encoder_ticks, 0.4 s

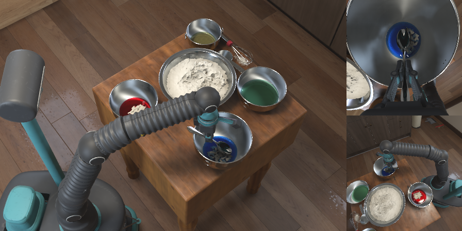R joints -22 16 61 -1 99 27, 557 199 901, 8 2 -100, -8 -100 -2, 6. Torso joints 155. Camera 542 -569 2252, -7 53 -85, 99 13 -1
1796,2228,2738,2038,3172,2354,6,155

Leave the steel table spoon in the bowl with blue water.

1794,2251,2727,2030,3184,2342,0,155
